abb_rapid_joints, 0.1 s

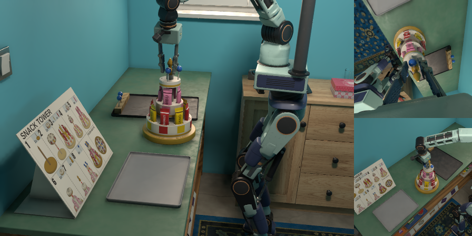R joints -55 37 -10 76 -7 77 138, 428 363 1066, 5 -26 -96, 100 2 5, 34. Torso joints 397. Base. Camera 4 1904 1518, 22 -90 -39, -97 -25 2
MoveAbsJ [-54.8,37.4,-9.9,75.5,-6.6,76.6,137.7], vmax, fine, tool0;
g_MoveTo 34.2;
Set_torso [397.5];
Set_base [0.0,0.0,0.0];

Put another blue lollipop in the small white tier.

MoveAbsJ [-54.8,37.2,-9.9,74.6,-6.6,77.7,137.5], vmax, fine, tool0;
